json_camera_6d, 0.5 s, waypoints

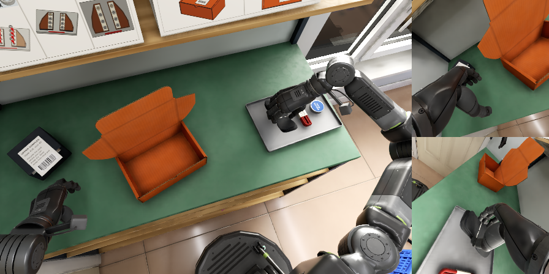R 256 -65 820, -2 38 92, -97 22 -11, 45, tips 16 17 125, 21 77 125, 4 78 126, -13 71 121, -27 73 109. L -329 174 635, 8 36 93, 36 86 -36, 73, tips 15 -3 124, 21 -91 126, 4 -91 125, -12 -91 122, -28 -93 108. Base. Camera 1652, 3 -39 -92
{"right": {"position": [0.256, -0.065, 0.820], "rotation": [0.250, 0.896, -0.368, -0.968, 0.223, -0.114], "gripper": 0.045, "thumb": [0.016, 0.017, 0.125], "index": [0.021, 0.077, 0.125], "middle": [0.004, 0.078, 0.126], "ring": [-0.013, 0.071, 0.121], "little": [-0.027, 0.073, 0.109]}, "left": {"position": [-0.329, 0.174, 0.635], "rotation": [0.928, -0.368, 0.064, 0.365, 0.859, -0.359], "gripper": 0.073, "thumb": [0.015, -0.003, 0.124], "index": [0.021, -0.091, 0.126], "middle": [0.004, -0.091, 0.125], "ring": [-0.012, -0.091, 0.122], "little": [-0.028, -0.093, 0.108]}, "base": [0.000, 0.000, 0.000]}

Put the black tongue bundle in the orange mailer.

{"right": {"position": [0.238, -0.073, 0.771], "rotation": [0.120, 0.916, -0.383, -0.993, 0.103, -0.064], "gripper": 0.027, "thumb": [0.015, 0.026, 0.124], "index": [0.021, 0.070, 0.125], "middle": [0.004, 0.071, 0.125], "ring": [-0.013, 0.070, 0.121], "little": [-0.027, 0.071, 0.109]}, "left": {"position": [-0.329, 0.174, 0.635], "rotation": [0.928, -0.368, 0.064, 0.365, 0.859, -0.359], "gripper": 0.073, "thumb": [0.015, -0.003, 0.124], "index": [0.021, -0.091, 0.125], "middle": [0.004, -0.091, 0.125], "ring": [-0.013, -0.091, 0.122], "little": [-0.028, -0.092, 0.108]}, "base": [0.000, 0.000, 0.000]}
